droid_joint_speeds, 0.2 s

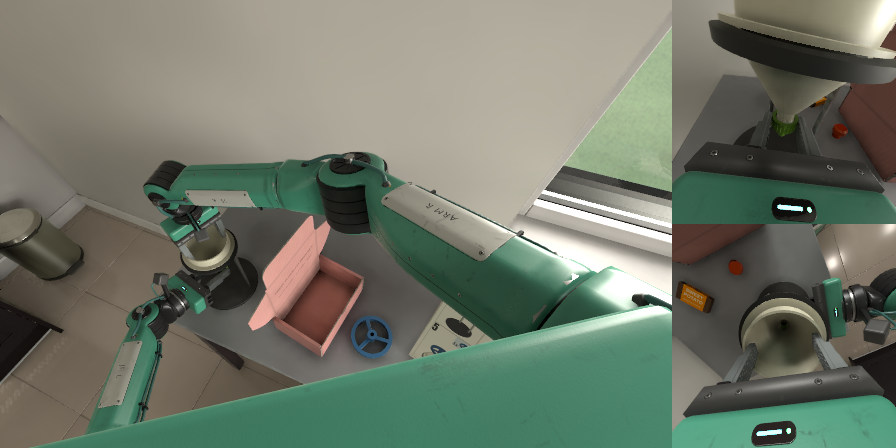R joints 70 -18 -98 43 -102 75 -152, 599 209 212, 0 0 -100, -58 81 1, 81. L joints 2 16 -7 73 -75 44 -100, 596 211 91, 67 -71 -23, -73 -69 0, 35. Torso joints 886. Base. Head -12 54. Camera 128 -12 867, 57 -12 -81, -21 -98 0

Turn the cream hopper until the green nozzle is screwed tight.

[0.00, 0.00, 0.00, 0.00, 0.00, 0.00, 0.00, 0.24, -0.01, 0.00, 0.00, 0.02, -0.01, -0.01, 0.01, 1.00, 0.000, 0.000, 0.000, 0.00, 0.00, 0.00]
